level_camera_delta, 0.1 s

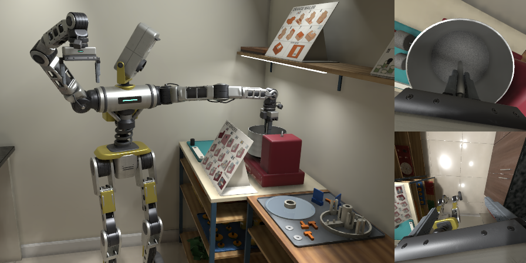R -427 184 1313, 0 100 0, -88 0 -48, 110. L 398 525 1872, -1 100 0, 37 0 -93, 15. Base. Camera 749, 1 27 96, 100 -2 0

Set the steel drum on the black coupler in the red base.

R497500500500500500500 L498502499500500500485 B500500500
